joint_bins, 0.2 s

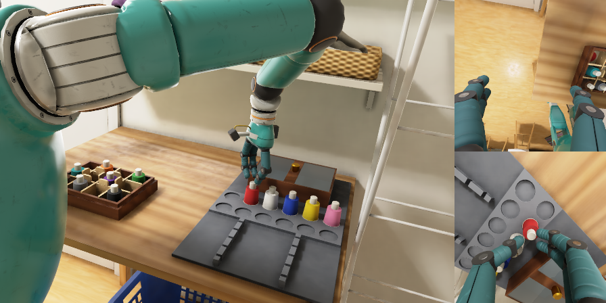R joints 105 71 -116 85 110 -54 -13, 524 -360 91, 3 2 -100, 76 64 3, 19, tips 0 -19 146, 12 18 146, -12 17 147. L joints 118 86 -110 110 -75 71 -48, 441 327 209, 0 0 -100, 0 -100 0, 126, tips 0 75 145, 12 -74 147, -12 -74 147. Torso joints 459. Base. Camera -318 -494 498, 90 22 -38, 27 -96 8

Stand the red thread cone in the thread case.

125 126 129 125 128 130 127 38 128 128 128 128 128 128 128 128 128 128 128 128 128 128 128 128 255 128 128 128 128 128 128 128 128 128 128 128 128 128
